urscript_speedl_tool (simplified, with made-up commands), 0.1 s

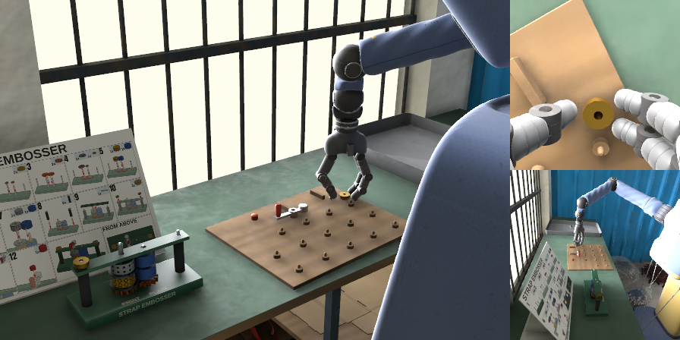R 235 730 1536, 1 100 0, 99 0 14, 34, tips 0 -28 176, 15 27 178, -15 28 178. Camera 1581, 0 40 92, 100 0 0

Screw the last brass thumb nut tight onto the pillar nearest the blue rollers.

speedl(in_tool([0.000, -0.001, 0.000, 0.00, 0.00, 0.00]), a=5)
rq_move(199)
set_thumb([0.000, 0.000, 0.000])
set_index([0.000, -0.013, -0.001])
set_middle([0.000, -0.025, 0.003])
